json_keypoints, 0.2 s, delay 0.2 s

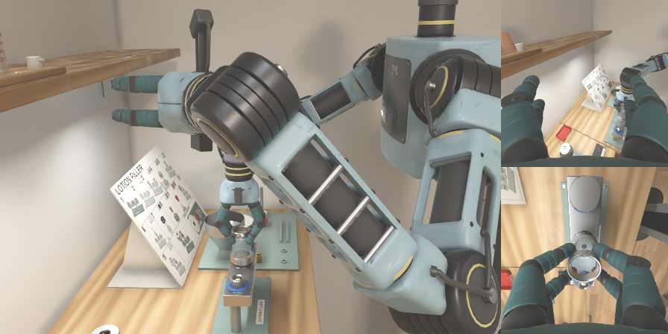R 419 -25 181, 0 1 -100, -100 -2 0, 21, tips 19 -19 130, 19 18 130, -19 18 130, -19 -19 130. L 461 310 532, 48 -87 -10, -88 -48 -9, 112, tips 19 66 131, 19 -66 131, -19 -66 131, -19 66 131. Base. Camera 323 864 619, 8 -95 -30, -100 -7 -3
{"right": {"points": [418.5, -26.0, 301.4, 439.1, -24.9, 181.5, 398.5, -25.8, 181.4], "thumb": [18.7, -19.0, 130.4], "index": [18.6, 17.8, 130.3], "middle": [-18.6, 17.8, 130.4], "ring": [-18.6, -18.7, 130.2]}, "left": {"points": [402.9, 414.2, 544.8, 403.3, 278.6, 526.5, 518.5, 341.1, 538.5], "thumb": [18.6, 66.1, 131.0], "index": [18.6, -66.1, 131.0], "middle": [-18.6, -66.1, 131.0], "ring": [-18.6, 66.2, 131.0]}, "base": [0.0, 0.0, 0.000]}

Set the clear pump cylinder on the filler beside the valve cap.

{"right": {"points": [418.8, -24.8, 299.8, 425.5, -35.6, 179.8, 411.5, -13.9, 179.8], "thumb": [18.8, -10.2, 127.2], "index": [20.6, 3.8, 125.3], "middle": [-16.6, 4.7, 125.3], "ring": [-16.6, -4.6, 125.2]}, "left": {"points": [403.2, 414.5, 544.8, 403.5, 278.9, 526.3, 518.8, 341.5, 538.5]}, "base": [-0.1, 0.0, 0.000]}
